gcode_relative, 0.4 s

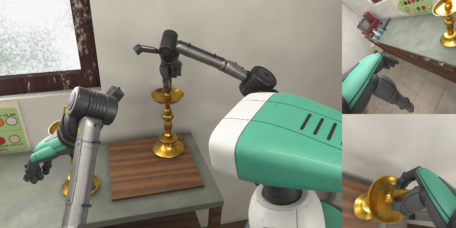R 529 -465 1085, -1 0 -100, 31 -95 -1, 29, tips 15 24 124, 24 67 125, 6 70 125, -10 41 57, -21 41 52. L 521 134 1137, 0 0 -100, -100 0 0, 96, tips 15 12 123, 21 -106 124, 4 -106 125, -13 -107 122, -28 -104 102. Base. Camera 143 514 1568, 31 -81 -50, -94 -35 -1

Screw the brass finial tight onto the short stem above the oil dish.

T1 G91 G1 X0.8 Y0.0 Z-1.1 A0.4 B-0.5 C22.3 S35.6
T1 M100 (thumb) -0.4 -3.5 0.1
T1 M100 (index) 0.4 2.6 0.2
T1 M100 (middle) 0.0 1.8 0.3
